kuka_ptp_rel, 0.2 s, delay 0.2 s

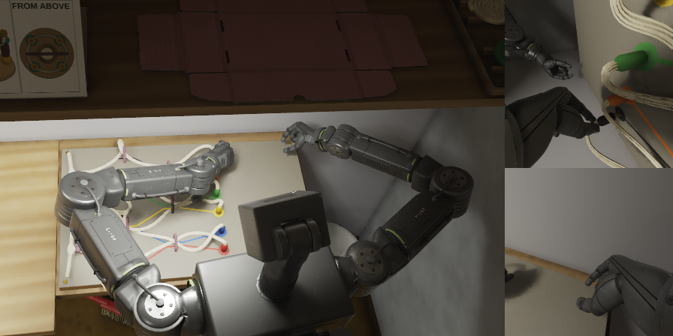R joints 96 70 -112 108 71 -26 69, 552 -244 54, 7 57 -82, 99 -13 0, 13, tips 12 21 104, 12 57 105, 5 36 62, -8 33 56, -18 33 50. L joints 89 26 -107 108 18 -41 12, 562 -44 57, 82 4 -57, -1 100 5, 0, tips 13 -30 106, 15 -45 106, 5 -37 52, -8 -36 47, -18 -35 43. Torso joints 687. Base. Camera -323 307 1385, 50 -27 -82, -28 -95 14

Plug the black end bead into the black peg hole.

R: PTP_REL {A1 -0.03, A2 -0.14, A3 -0.03, A4 -0.21, A5 0.18, A6 0.05, A7 -0.14}
R: GRIP(12.5)
L: PTP_REL {A1 -1.12, A2 -0.19, A3 0.00, A4 -0.77, A5 -1.07, A6 0.34, A7 0.15}
